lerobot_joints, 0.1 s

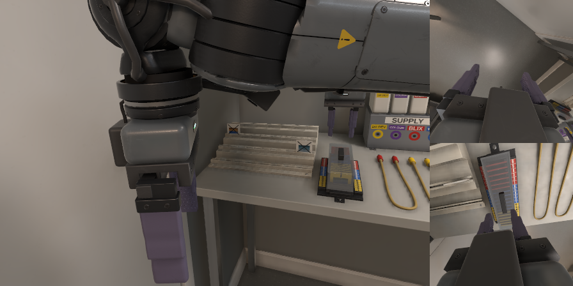R joints 45 75 -105 130 -43 -43 -122, 171 -310 143, 1 0 -100, -93 36 -1, 41. L joints 20 -5 1 85 -17 -106 17, 539 199 221, 0 0 -100, 0 -100 0, 94. Torso joints 785. Base. Camera 487 438 397, 4 -94 -34, -100 -2 -6
{"right_j1.pos": 44.9, "right_j2.pos": 74.9, "right_j3.pos": -105.0, "right_j4.pos": 130.0, "right_j5.pos": -43.0, "right_j6.pos": -43.2, "right_j7.pos": -121.9, "right_grip.pos": 43, "left_j1.pos": 20.2, "left_j2.pos": -4.7, "left_j3.pos": 1.3, "left_j4.pos": 85.4, "left_j5.pos": -17.4, "left_j6.pos": -106.3, "left_j7.pos": 17.1, "left_grip.pos": 100, "t1.pos": 785.3, "forward.pos": 0.0, "left.pos": 0.0, "turn_left.pos": 0.0}

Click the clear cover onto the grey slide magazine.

{"right_j1.pos": 48.4, "right_j2.pos": 74.0, "right_j3.pos": -102.4, "right_j4.pos": 133.3, "right_j5.pos": -52.7, "right_j6.pos": -42.3, "right_j7.pos": -113.4, "right_grip.pos": 64, "left_j1.pos": 20.2, "left_j2.pos": -4.7, "left_j3.pos": 1.3, "left_j4.pos": 85.4, "left_j5.pos": -17.4, "left_j6.pos": -106.3, "left_j7.pos": 17.1, "left_grip.pos": 100, "t1.pos": 785.2, "forward.pos": 0.0, "left.pos": 0.0, "turn_left.pos": 0.0}
